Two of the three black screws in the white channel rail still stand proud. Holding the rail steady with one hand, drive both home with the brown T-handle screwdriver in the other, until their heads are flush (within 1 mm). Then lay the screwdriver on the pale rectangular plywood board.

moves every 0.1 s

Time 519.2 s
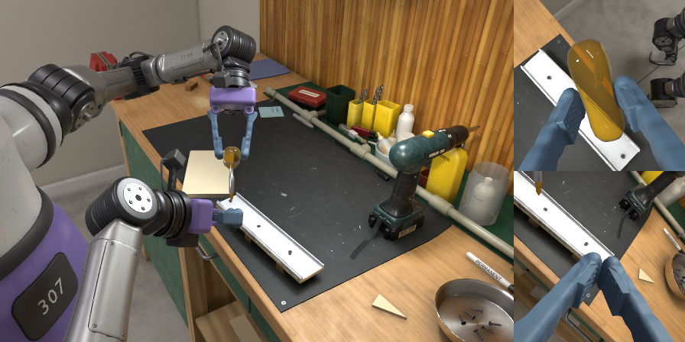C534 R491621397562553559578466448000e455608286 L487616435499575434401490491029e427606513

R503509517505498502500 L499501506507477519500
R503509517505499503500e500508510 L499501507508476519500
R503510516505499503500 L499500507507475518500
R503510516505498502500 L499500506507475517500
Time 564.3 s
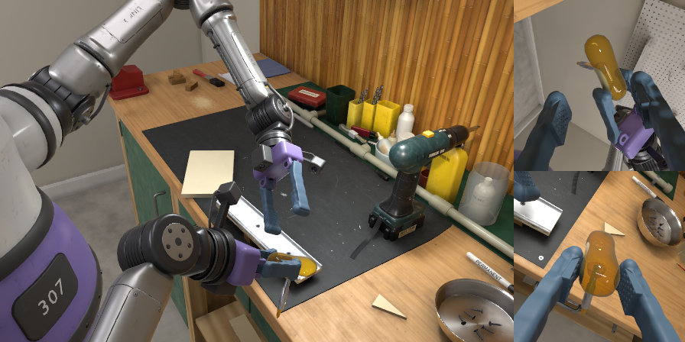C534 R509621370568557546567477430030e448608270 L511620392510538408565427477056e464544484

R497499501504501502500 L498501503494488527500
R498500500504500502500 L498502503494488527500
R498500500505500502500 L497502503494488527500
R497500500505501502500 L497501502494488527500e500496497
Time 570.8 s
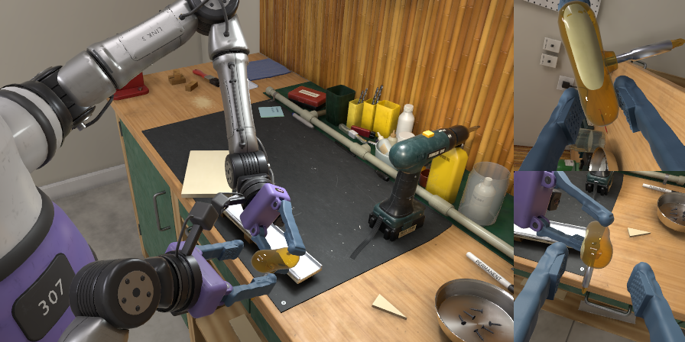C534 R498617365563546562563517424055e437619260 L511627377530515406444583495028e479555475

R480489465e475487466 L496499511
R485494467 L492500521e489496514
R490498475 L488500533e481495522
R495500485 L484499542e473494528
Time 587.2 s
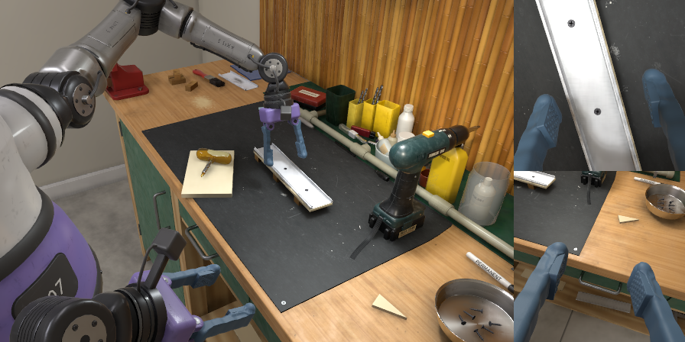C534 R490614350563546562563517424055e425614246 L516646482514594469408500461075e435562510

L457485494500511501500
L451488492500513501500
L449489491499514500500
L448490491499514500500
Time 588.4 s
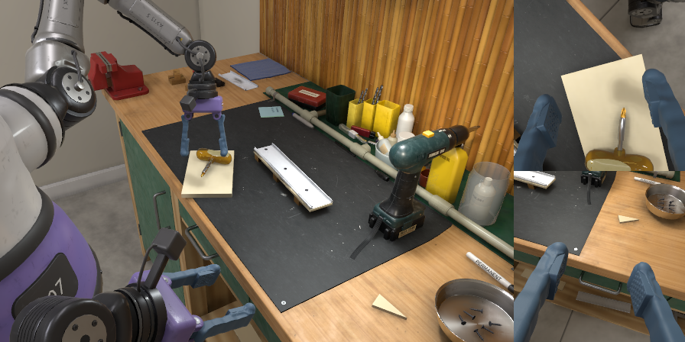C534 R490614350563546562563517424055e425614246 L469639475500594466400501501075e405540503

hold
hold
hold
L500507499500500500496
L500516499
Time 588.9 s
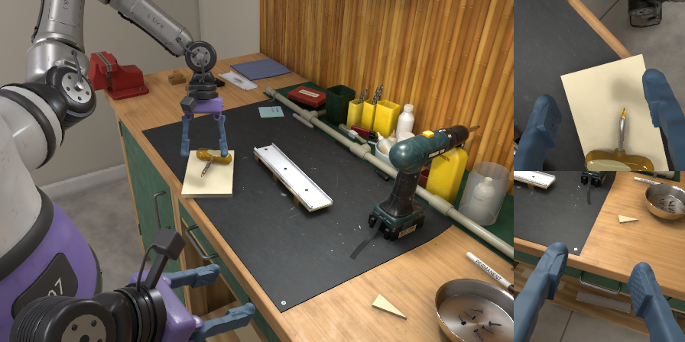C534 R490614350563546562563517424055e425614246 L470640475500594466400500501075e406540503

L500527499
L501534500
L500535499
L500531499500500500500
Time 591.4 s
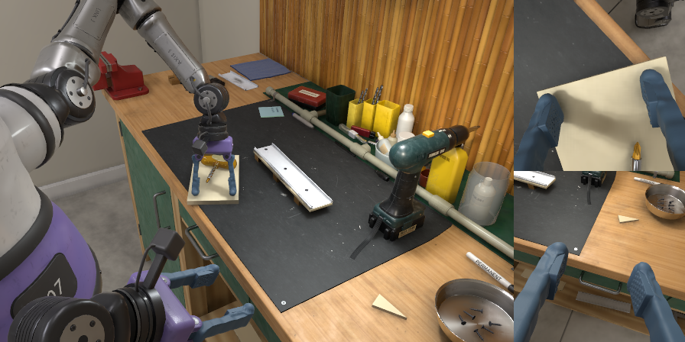C534 R490614350563546562563517424055e425614246 L475660466500594467400500501071e423552509

L513506474499500500509
L513506474
L514506475
L514506475
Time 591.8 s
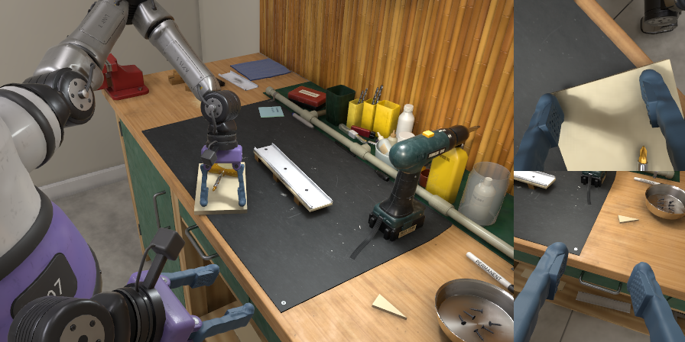C534 R490614350563546562563517424055e425614246 L481660455500594467400500501070e429558511

L513506475
L513506474
L513506475
L514506475
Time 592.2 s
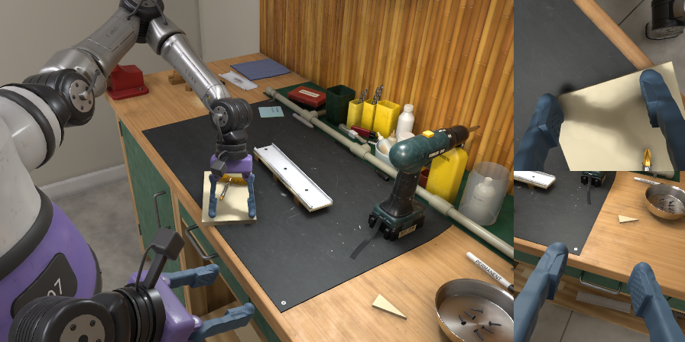C534 R490614350563546562563517424055e425614246 L487660445500594467400500501070e435569512

L514506475
L514507475
L514507476
L513507476
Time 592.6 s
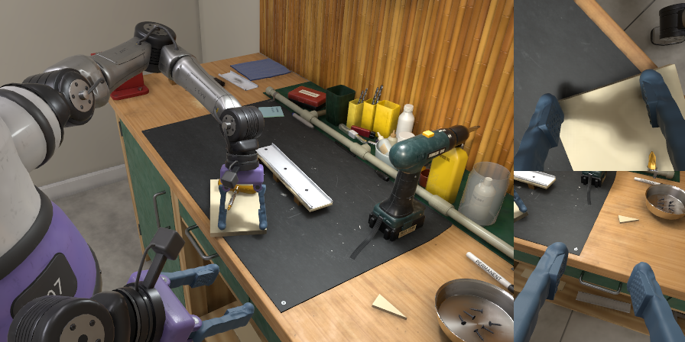C534 R490613350563546562563517424055e425614246 L492660435500594466400500501070e440587512

L512507477
L510507481
L508507486
L505507491
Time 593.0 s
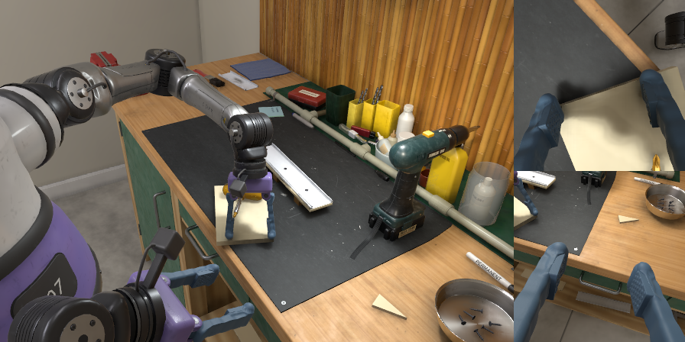C534 R490613350563546562563517424055e425614246 L496660428500594466400500501070e445601508

hold
hold
hold
L500498499500500500515
L500494499
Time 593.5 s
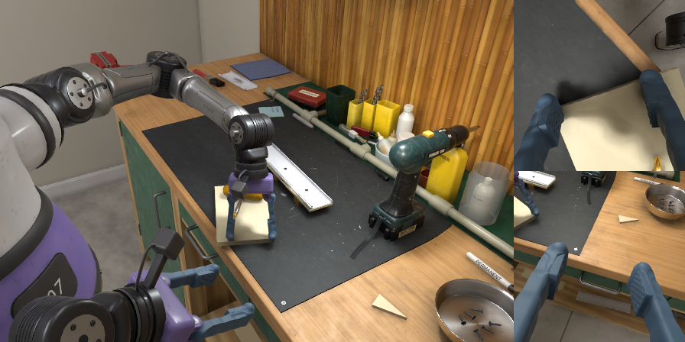C534 R490614350563546562563517424055e425614246 L496660428499594467400500501070e446603508

L499483499499500500500
L496472500
L489466500
L482465501
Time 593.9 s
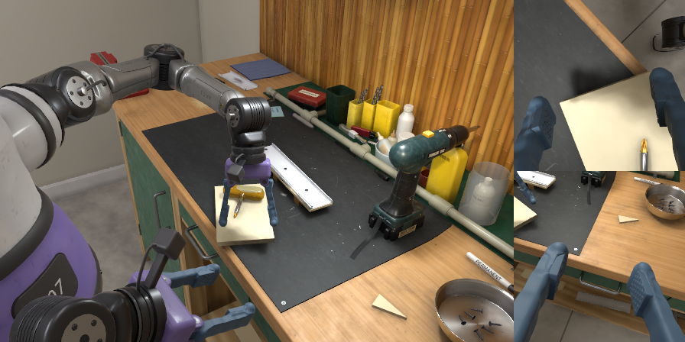C534 R490614350563546562563517424055e425614246 L494649428500594466400500501085e445597509

L474466502
L467469502
L466472501
L470475501
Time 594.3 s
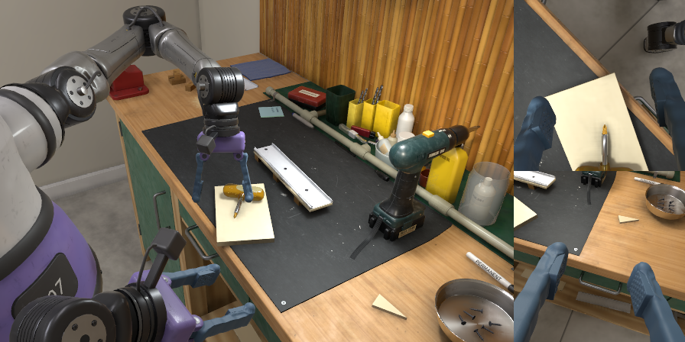C534 R490614350563546562563517424055e425614246 L481635429500594466400500501085e436575513

L478482501
L486488501
L493495501
L498499500
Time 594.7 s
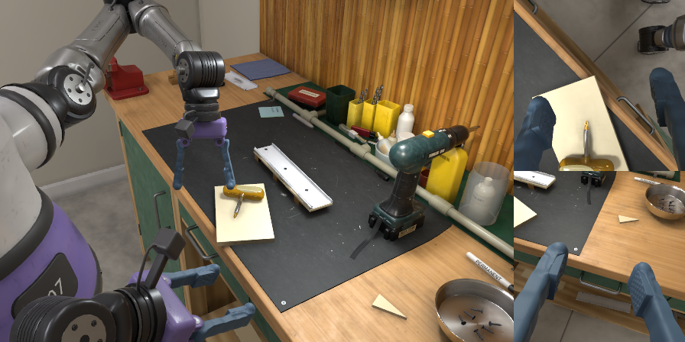C534 R490614350563546562563517424055e425614246 L474629429500594466400500501085e428564512

hold
hold
hold
hold
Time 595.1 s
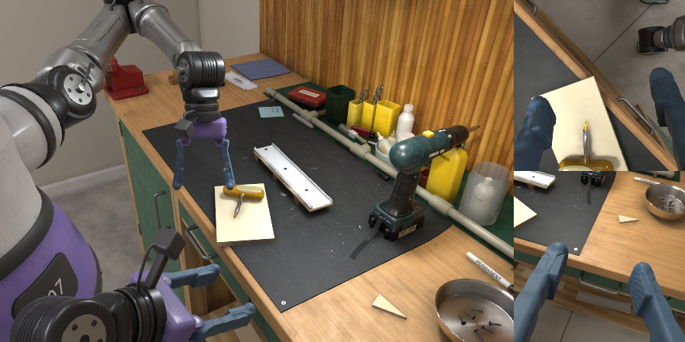C534 R490614350563546562563517424055e425614246 L474629429499594466400500501085e429564512

hold
hold
hold
hold
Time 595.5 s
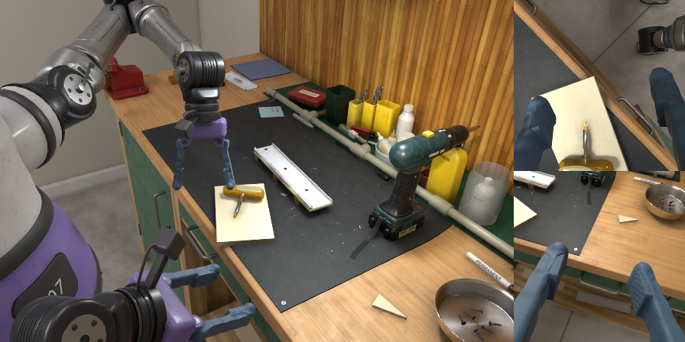C534 R490614350563546562563517424055e425614246 L474629429499594466400500501085e429564512

done
